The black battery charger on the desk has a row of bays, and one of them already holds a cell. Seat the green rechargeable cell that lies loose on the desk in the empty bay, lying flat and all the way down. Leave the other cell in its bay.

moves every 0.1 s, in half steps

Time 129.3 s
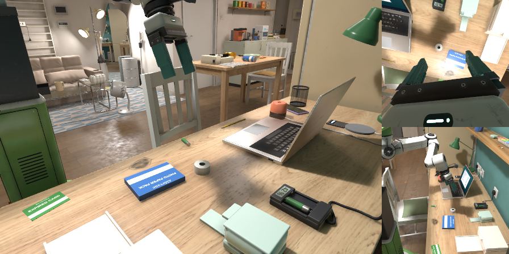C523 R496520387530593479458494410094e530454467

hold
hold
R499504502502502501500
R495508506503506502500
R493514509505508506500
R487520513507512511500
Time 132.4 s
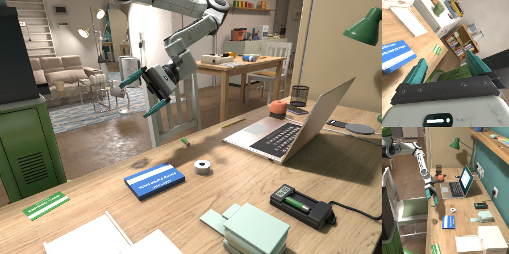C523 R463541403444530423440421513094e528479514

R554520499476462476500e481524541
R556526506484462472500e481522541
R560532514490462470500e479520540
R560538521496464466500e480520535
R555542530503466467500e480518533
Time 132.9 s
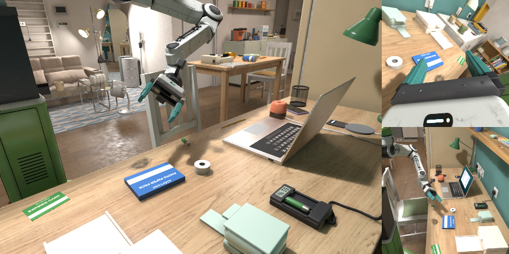C523 R478549406481530407420441498094e522485525

R551544535509468466500e481516531
R547546541513472467500e481516528
R541548545519476469500e479518527
R536548548522478472500e482516524
R529546550524482473500e481514521
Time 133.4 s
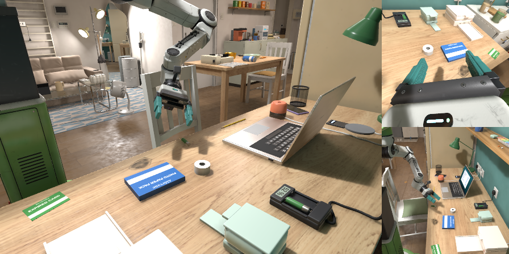C523 R489561418512544411410467471094e517489532

R522542550524486476500e483512519
R518540549524488478500e484512518
R515536547523490483500e487510513
R510532543522492484500e487510513
R506526538520494487500e489508511
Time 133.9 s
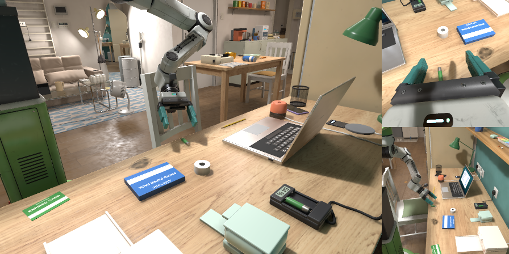C523 R493571430529558424410490459094e513492537

R504522534517496491500e488508509
R502518527516498492500e492506507
R501514521512498494500
R499508514508498496500
R499504507
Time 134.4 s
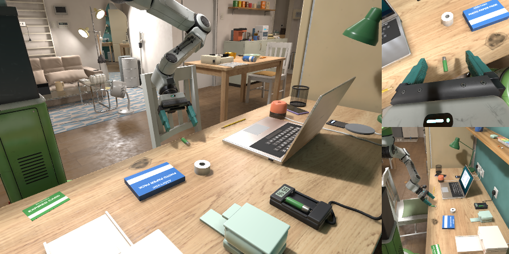C523 R493574436533564431410500456094e511493539

R499502502
hold
hold
R509514495500500500460
R516528489500498500460
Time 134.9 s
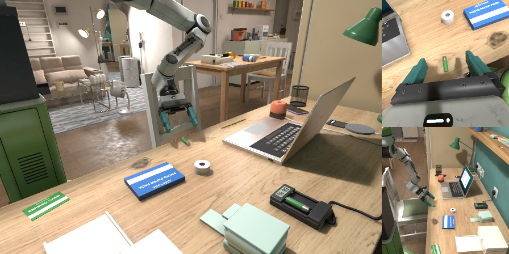C523 R495577435534564431410500456094e511494538

R515542487500498500460
R511546489500498500500
R509542492500498500460
R505530496500500500460
R500516500502500501466
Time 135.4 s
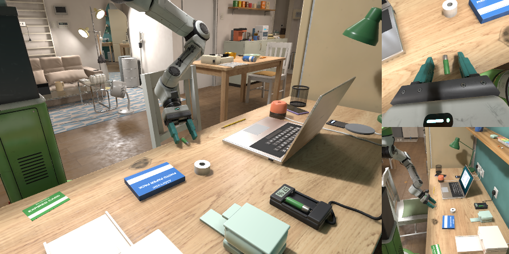C523 R497586433535564432411500455054e510500535

hold
R500500500500500500500
hold
hold
hold
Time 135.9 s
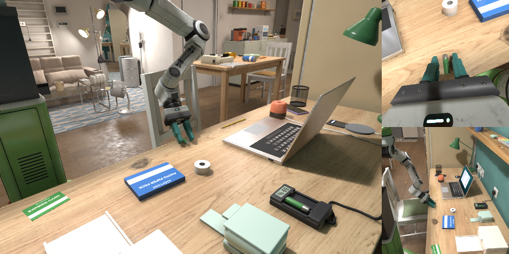C523 R497587433534564432411500455034e510500535

hold
R500498500500500500466
hold
hold
hold
hold
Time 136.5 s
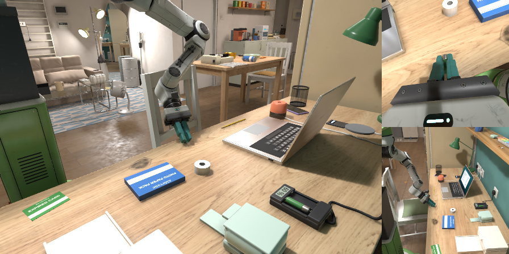C523 R497586433534564432411500455012e510500535

hold
hold
hold
hold
hold
R503472492
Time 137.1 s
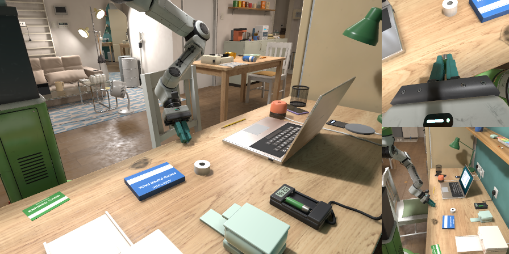C523 R497586433534564432411500455011e510500535

R511442483
R528422464501498498500
R544416443500496500500e545456459
R559426424500492500500e548462438
R569440411500490500500
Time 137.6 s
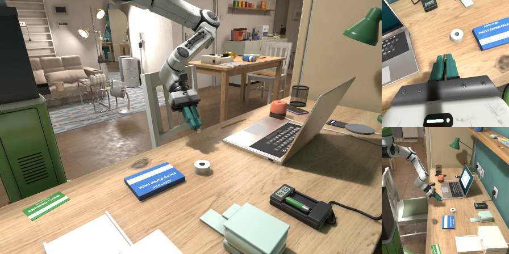C523 R506569422537565433412500452011e520490526

R575458404500488500500
R576470402498488499500
R579480402498488499500
R580488400500488500500
R580496400500488500500
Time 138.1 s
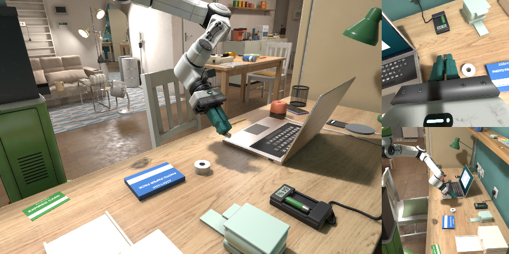C523 R528562394544565438419500442011e528485503

R579502402500488500500
R580510403498488499500
R579516402498488499500
R576526405500490500500
R577534408500494500500
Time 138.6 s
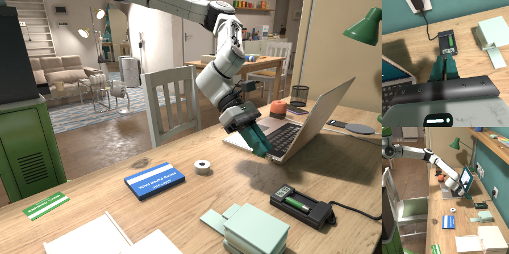C523 R546565371550564442424500435011e528486477

R572542414
R566548422
R550546442
R533540464
R517526485
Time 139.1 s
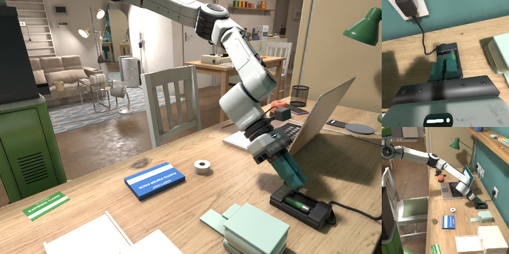C523 R561576353551564442425500434011e519490454

hold
hold
R500502503
hold
R502500501
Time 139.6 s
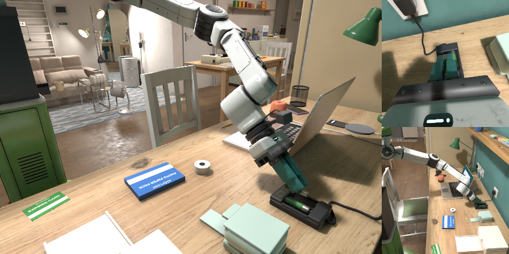C523 R561577352551564442425500434011e518491453

R506500499
R510502497
R511502496
R508504496
R510504497
